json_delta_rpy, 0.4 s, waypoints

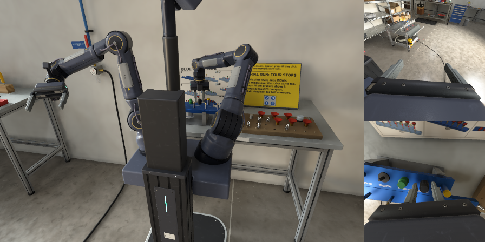R 470 -9 99, 0 0 -100, 26 -97 0, 36. L -169 476 297, -86 -32 -41, -35 94 0, 110. Base. Camera -784 -235 608, 86 24 -46, 24 -97 -4

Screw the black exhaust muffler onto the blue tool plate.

{"right": {"position": {"x": -0.1, "y": 0.4, "z": 0.3}, "rotation": {"roll": 0.0, "pitch": 0.1, "yaw": 0.0}, "grip": 0.00}, "left": {"position": {"x": -0.2, "y": 0.0, "z": 0.0}}, "base": {"forward": 0.0, "left": -0.2, "turn_left": 0.0}}
